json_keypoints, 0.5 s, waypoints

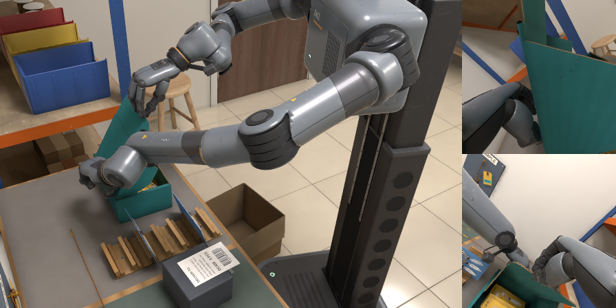R 562 -22 1071, 30 9 -95, 91 26 32, 0, tips 17 42 123, 24 53 125, 6 51 125, -13 51 121. L 692 16 877, 16 -22 -96, -56 78 -27, 36, tips 16 -20 124, 26 -73 125, 6 -73 124, -13 -40 66. Base. Camera 567 981 1677, -18 -78 -60, -98 20 3
{"right": {"points": [525.0, -32.6, 1185.1, 552.4, -24.2, 1068.1, 570.7, -18.9, 1074.5], "thumb": [16.7, 41.8, 123.4], "index": [24.0, 53.1, 124.6], "middle": [5.6, 50.6, 124.5], "ring": [-12.9, 51.2, 120.8]}, "left": {"points": [673.5, 42.7, 992.6, 676.3, 38.5, 869.4, 707.9, -5.5, 884.5], "thumb": [16.4, -20.3, 123.8], "index": [25.9, -72.8, 125.1], "middle": [5.6, -73.3, 124.3], "ring": [-13.1, -40.1, 66.5]}, "base": [0.0, 0.0, 0.000]}

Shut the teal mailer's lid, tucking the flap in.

{"right": {"points": [490.0, -43.7, 1141.4, 527.2, -31.7, 1027.5, 544.8, -26.7, 1035.6], "thumb": [17.8, 47.8, 121.4], "index": [24.0, 49.1, 123.6], "middle": [5.6, 46.6, 123.5], "ring": [-12.9, 47.2, 120.8]}, "left": {"points": [674.0, 42.5, 992.2, 676.8, 38.3, 869.1, 708.4, -5.8, 884.1], "thumb": [16.8, -20.2, 123.8], "index": [26.0, -72.7, 125.1], "middle": [5.6, -73.1, 124.2], "ring": [-13.3, -39.9, 66.2]}, "base": [-0.1, 0.0, -0.001]}
